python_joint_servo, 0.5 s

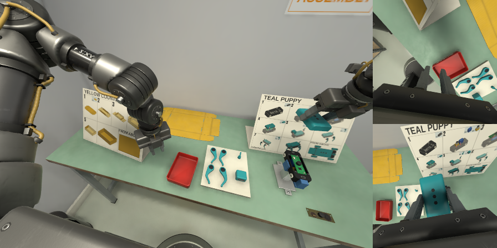R joints 134 45 -116 111 -73 12 -33, 554 -323 323, 37 5 -93, 12 -99 0, 55. L joints 121 28 -115 135 -66 9 53, 403 198 182, 6 2 -100, 63 -78 2, 25. Torso joints 705. Base. Camera 132 17 606, 71 17 -68, 23 -97 0
right.servo_j([2.331, 0.791, -2.017, 1.930, -1.276, 0.204, -0.576])
right.gripper.move(0.055)
left.servo_j([2.106, 0.484, -2.001, 2.362, -1.160, 0.165, 0.928])
left.gripper.move(0.025)
torso.move(0.705)
base.move(0.000, 0.000, 0.000)

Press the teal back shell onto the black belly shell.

right.servo_j([2.330, 0.784, -2.015, 1.927, -1.277, 0.205, -0.572])
right.gripper.move(0.045)
left.servo_j([2.107, 0.491, -2.002, 2.368, -1.161, 0.163, 0.927])
base.move(0.000, 0.000, -0.083)
